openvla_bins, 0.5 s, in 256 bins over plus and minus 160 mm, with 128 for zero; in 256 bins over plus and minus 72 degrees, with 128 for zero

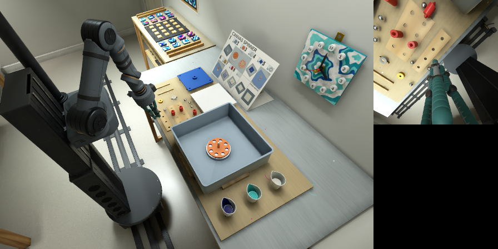R -167 -51 1150, 25 54 80, 32 74 -60, 15. Base. Camera 1737, -9 -63 -77

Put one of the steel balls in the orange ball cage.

125 99 93 128 127 126 18 128 128 128
